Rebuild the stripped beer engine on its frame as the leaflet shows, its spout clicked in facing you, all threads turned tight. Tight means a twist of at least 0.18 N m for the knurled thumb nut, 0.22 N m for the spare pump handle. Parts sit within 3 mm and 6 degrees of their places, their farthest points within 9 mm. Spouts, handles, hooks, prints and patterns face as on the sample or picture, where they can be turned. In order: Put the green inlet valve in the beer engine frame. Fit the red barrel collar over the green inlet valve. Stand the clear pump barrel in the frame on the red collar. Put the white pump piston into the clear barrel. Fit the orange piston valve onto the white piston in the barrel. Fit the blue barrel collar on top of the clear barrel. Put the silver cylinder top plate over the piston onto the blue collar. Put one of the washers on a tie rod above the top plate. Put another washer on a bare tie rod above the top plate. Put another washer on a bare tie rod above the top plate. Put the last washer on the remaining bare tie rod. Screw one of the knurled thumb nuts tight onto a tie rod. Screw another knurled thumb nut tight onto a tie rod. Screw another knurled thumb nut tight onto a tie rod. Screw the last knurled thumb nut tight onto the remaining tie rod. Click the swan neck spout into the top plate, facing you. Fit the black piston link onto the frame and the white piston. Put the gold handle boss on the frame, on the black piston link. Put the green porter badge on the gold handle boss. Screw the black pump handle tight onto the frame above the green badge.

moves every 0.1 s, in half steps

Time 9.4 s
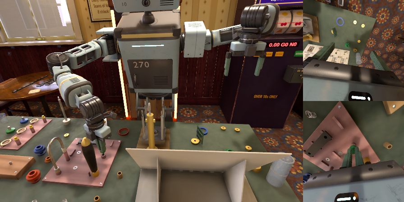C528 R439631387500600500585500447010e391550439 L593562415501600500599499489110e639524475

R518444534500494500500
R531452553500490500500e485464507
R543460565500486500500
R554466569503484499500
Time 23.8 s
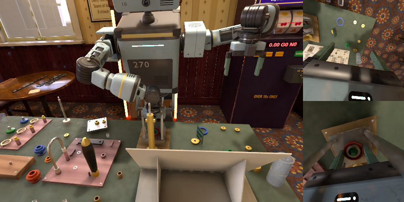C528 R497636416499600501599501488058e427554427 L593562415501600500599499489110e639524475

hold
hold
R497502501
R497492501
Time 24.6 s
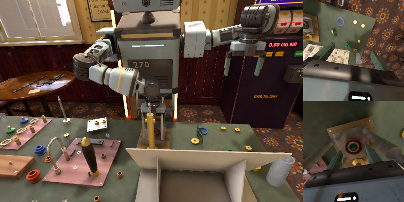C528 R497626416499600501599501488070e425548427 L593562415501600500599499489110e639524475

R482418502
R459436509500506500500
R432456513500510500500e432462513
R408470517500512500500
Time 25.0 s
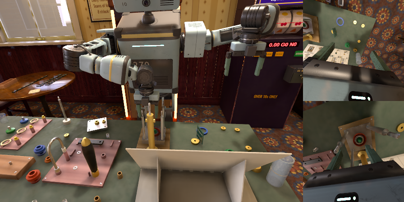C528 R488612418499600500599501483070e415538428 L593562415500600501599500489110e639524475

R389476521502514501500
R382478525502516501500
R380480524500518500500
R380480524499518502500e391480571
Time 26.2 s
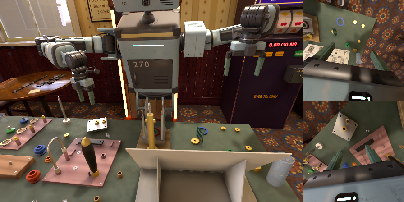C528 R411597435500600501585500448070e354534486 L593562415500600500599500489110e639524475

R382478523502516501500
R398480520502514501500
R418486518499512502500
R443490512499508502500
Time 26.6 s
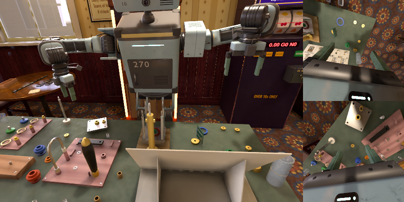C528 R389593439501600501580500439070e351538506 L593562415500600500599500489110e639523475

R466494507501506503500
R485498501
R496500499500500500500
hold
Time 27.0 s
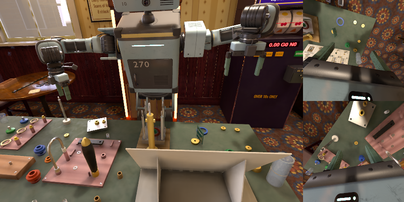C528 R384592440500600501578500437070e351539509 L593562415501600500599500489110e639523475

hold
hold
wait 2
L503500499501500503500
L504500499501498503500
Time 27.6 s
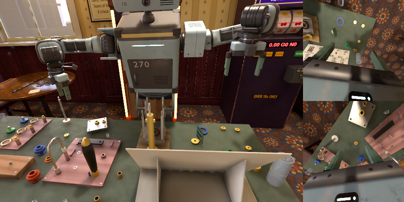C528 R384592440501600501578500438070e351539509 L593562415500600501599500489110e639524475

L506502500501498503500
L507502498501498504500
L509502499501498504500e502504507
L509502499501496504500e502504507
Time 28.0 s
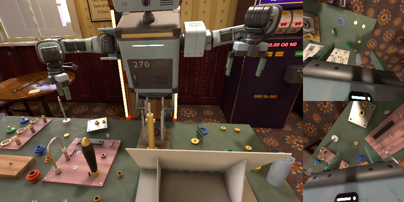C528 R385592440501600501578500438070e351539509 L595562415497600502599503490110e640525476

L510502497501496504500e502504507
L511504498502496507500e502506507
L513502498502496507500e502506507
L514504496502496507500e502510505
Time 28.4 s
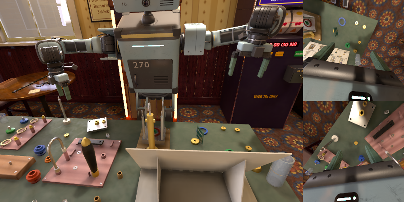C528 R384592440501600501578500438070e351539509 L597563415493600502600507493110e640527477

L512506496501498509500e502512505
L512506496503498510500e504512508
L512506496503496510500e502512505
L510508495502496511500e502514505
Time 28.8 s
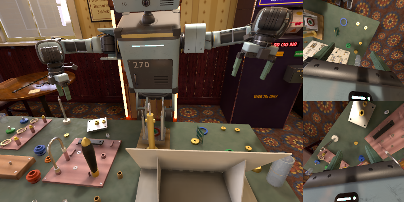C528 R384592440501600501578500438070e351539509 L600564414485599504599515496110e641530479

L511508493501498511500e502514505
L511510493501498511500e501512503
L509510492502498511500e502514505
L508510490502498513500e501514498
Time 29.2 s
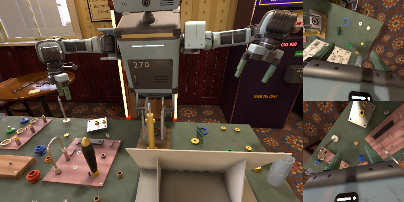C528 R384592440501600501578500438070e351539509 L602566412476597505597524498110e641533480

L506510487502498513500e502516501
L505510487500498513500e503516497
L504512489502500513500
L503508486500500513500
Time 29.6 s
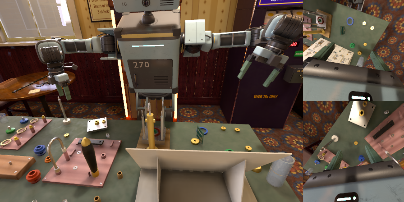C528 R385592440501600501578500438070e351539509 L604568410466594505594534500110e641536479

L501512485501500511500
L499510483501502511500
L500510481501502511500e498520482
Re500498500 L498508480501502511500e496506486
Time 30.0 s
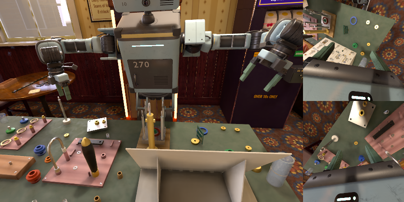C528 R384592440501600501578500438070e351539509 L603570406459591506591542499110e641540476

L498506482499502510500e496504486
L497506478499502510500e498504482
L497504478499504508500e498500480
L499502478500504506500e498496482
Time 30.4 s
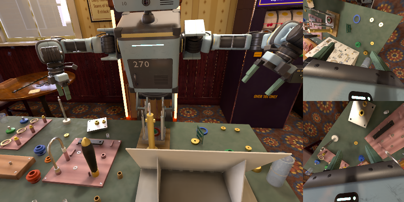C528 R384592440501600501578500438070e351539509 L603572402452587506587548497110e640540472

L498504480500502506500e496500482
L501500479e496498482
L501502471504492499500e493494477
L504504457511478493500e488490462
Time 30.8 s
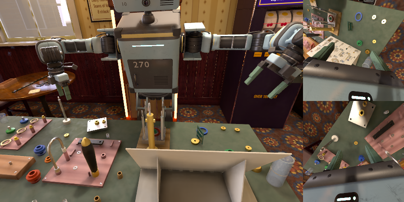C528 R385592440501600501578500438070e351539509 L603572396449586507586552499110e639540468

L506506445520464486500e480488447
L505506442524456481500e476488445
L504502444521452475500e474484445
L507498449519452475500e473484449
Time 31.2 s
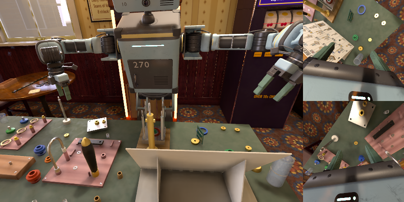C528 R384592440501600501578500438070e351539509 L604573384459591506587537533110e634537456

L507496454516454478500e476482460
L507494456512456479500
L507490460510458478500
L507484462509458480500
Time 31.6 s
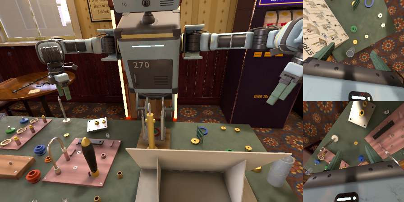C528 R385592440501600501578500438070e351539509 L606572376471596505577520561110e628533447

L507486467506460481500e476480471
L508484469505464480500e476474473
L507482473502466482500e479476480
L506482477501468484500
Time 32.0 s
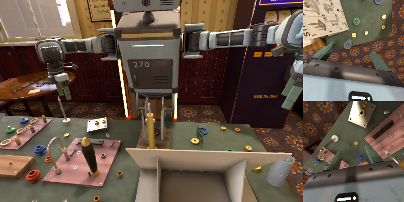C528 R385592440501600501578500438070e351539509 L608568368485599504557506582110e623528441

L507482479501472485500
L506482481499476489500
L506484483499480491500
L505486487499482491500
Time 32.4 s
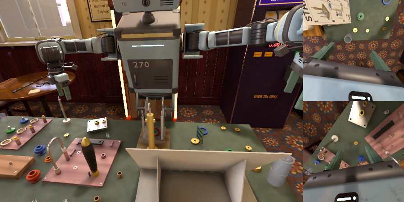C528 R385592440501600501578500438070e351539509 L609564364495600502538500593110e619525437

L503488491499486491500
L503492492498490493500
L501494496499492497500
L501496498e497490497
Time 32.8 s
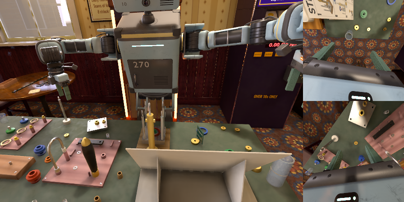C528 R384592440501600501578500438070e351539509 L610562362499600501529500596110e617524436

hold
hold
hold
L501512498500498500460
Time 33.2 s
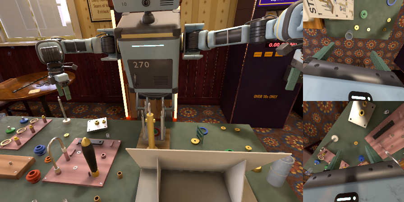C528 R384592440501600501578500438070e351539509 L610562362499600501529500596110e617523436

L501526496500498500460
L503548491501496498460
L505568487500492500472
L506592483500490500500
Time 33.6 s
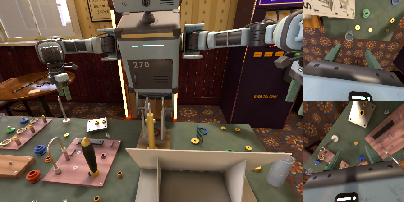C528 R384592440501600501578500438070e351539509 L610572360500600501525499597068e617527435

L507608479498490499500
L505616479498488499500e490540486
L505612479500488500500e481542481
L504598482500490500500e479540480
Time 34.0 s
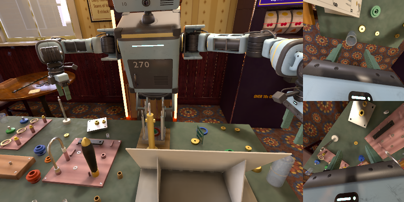C528 R385592440501600501578500438070e351539509 L612596355500600501516499599068e614537431

L505580487500492500500e481534483
L503552491498494499500
L502532494
L501514496
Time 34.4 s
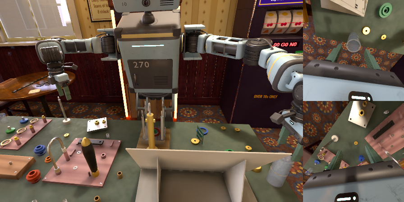C528 R385592440501600501578500438070e351539509 L613608353501600500512500599068e611542429

hold
hold
hold
L502506501
L502516501
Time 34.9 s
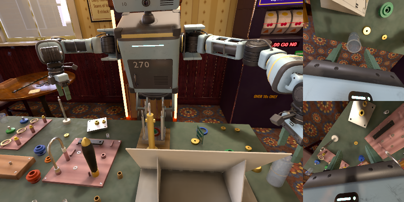C528 R384592440501600501578500438070e351539509 L613610353501600500512500599068e611543429

L501530503501498503500
L503540503
L504542501
L500538500
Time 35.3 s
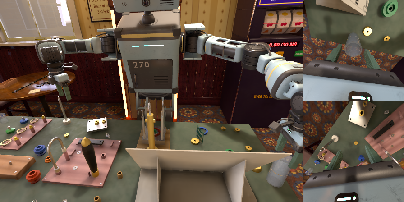C528 R385592440501600501578500438070e351539509 L613618353500600501511499599068e610547428

L498528499
L500518500
hold
hold
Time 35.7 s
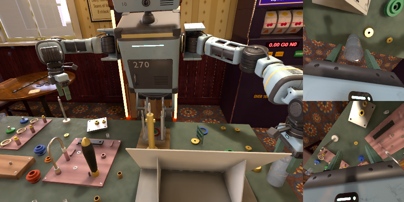C528 R384592440501600501578500438070e351539509 L613622353500600501511499599068e609549427

L500500500500500500460
L500500500500500500460
L500500500500500500460
L500500500500500500490
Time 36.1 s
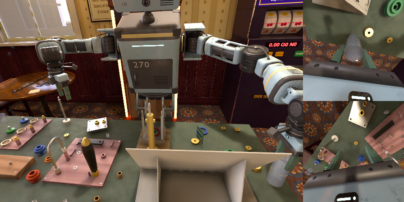C528 R384592440501600501578500438070e351539509 L613622353500600501511499599051e609549427

L500500500500500500490
L500500500500500500490
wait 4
L500488500
L497474501
L492452504500504500500
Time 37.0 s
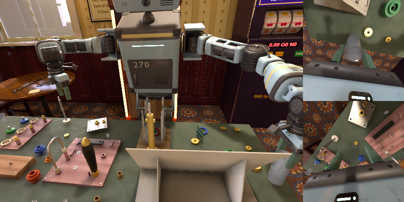C528 R385592440501600501578500438070e351539509 L613618353500600501512499599051e609548428

L480436510500508500500e524460517
L458432524500516500500
L436438537500526500500
L417444546500532500500
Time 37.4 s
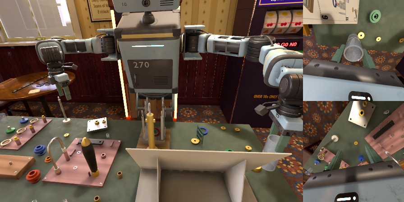C528 R385592440501600501578500438070e351539509 L602604359500600500527500596051e616540433

L404448552500536500500
L401450555500540500500e514474515
L400450557502540501500e506474508
L398450556502538501500e496476499
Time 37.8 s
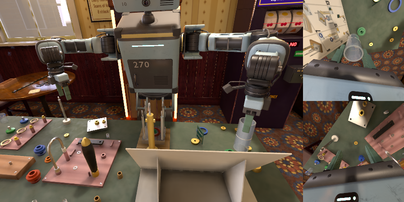C528 R384592440501600501578500438070e351539509 L584595370501600500550500587051e620534437

L398452556502538501500
L398450556502540501500
L399452554502540501500
L399450554501540503500e472474478
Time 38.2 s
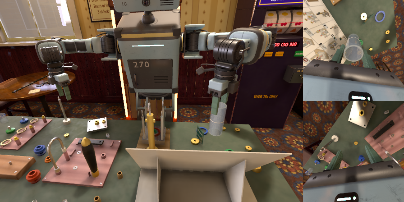C528 R385592440501600501578500438070e351539509 L562584382501600500573499568051e617530434

L401450555501538503500e468470476
L400450557500538500500e457468471
L400452557500540500500e452470469
L401450555502540501500e443466468
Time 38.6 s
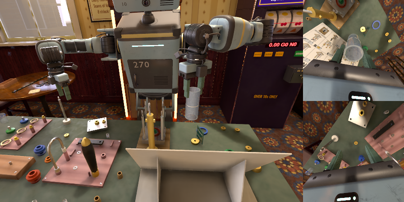C528 R384592440501600501578500438070e351539509 L537572395500600500592500540051e608523428

L401452555502538501500
L401454555500538500500
L403462554500538500500
L411478550502536501500
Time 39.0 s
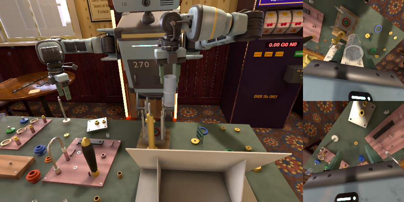C528 R384592440501600501578500438070e351539509 L515563407501600500599499512051e592517421

L422496543502532501500
L438524534499524502500e447502482
L455550527499518502500e459516484
L470580519502512501500e476536483
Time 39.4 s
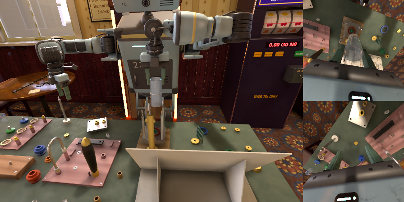C528 R384592440501600501578500438070e351539509 L503570414501600500600499494051e580517417

L479602512502508501500e482548483
L482614509500506500500
L484616509500506500500
L487598508499506502500
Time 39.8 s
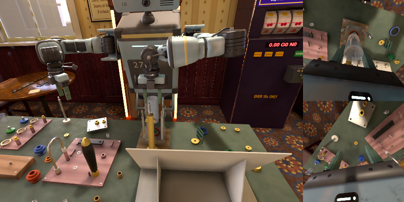C528 R384592440501600501578500438070e351539509 L499595416501600501599499489051e575529413

L494582506
L497556503
L499532502e496512499
L500514500
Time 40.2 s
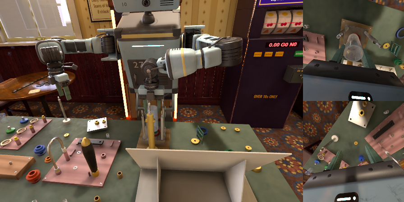C528 R385592440501600501578500438070e351539509 L498606416501600500599499489051e573537412

hold
hold
hold
L503502497
L506508494499500497500
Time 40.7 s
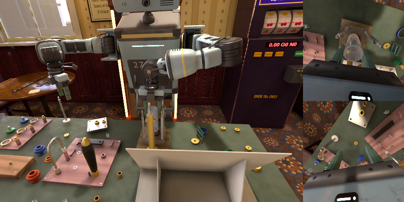C528 R384592440501600501578500438070e351539509 L499607416501600500599499489051e573537412

L506514494
L503516497
L501516498
L501512498
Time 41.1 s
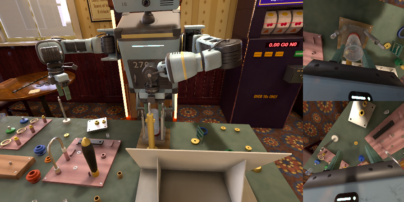C528 R384592440501600501578500438070e351539509 L500610415502600500599498489051e573539412

L500506500
hold
hold
R492500506500506500462 L500502500500500500513
R482502515500512500500 L500500500
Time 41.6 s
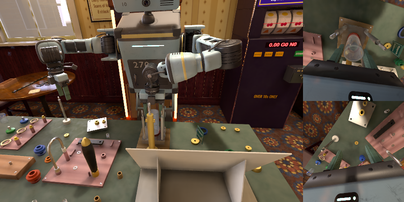C528 R383592441501600501576500435063e351539510 L500611415502600500599498489063e573539412

R469502529500522500500 L500492500
R453504543500532500500 L500476500
R438504557500544500500 L504454501
R429506565499550502500 L508440501
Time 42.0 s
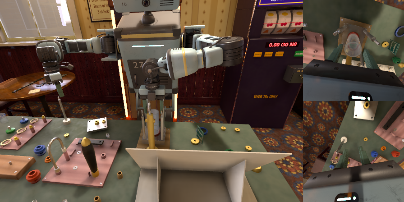C528 R372593451501600501556500417032e352541523 L500603415502600500599498489064e574537412

R433506560499546502500 L525444500e531464508
R447504550500538500500 L545460498e546468514
R466502533500526500500 L572480499
R479502518502514501500e506508519 L596496499
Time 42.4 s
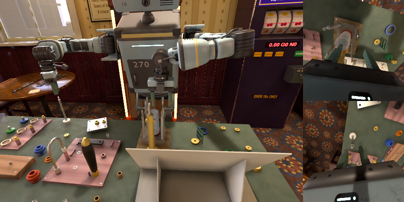C528 R362594461501600500533500406032e356542537 L512596415501600500599499489064e585531415

R491500508502506501500 L611504498
R497498501500502500500 L616506500
L618506500
R500500500 L620506501e606506581
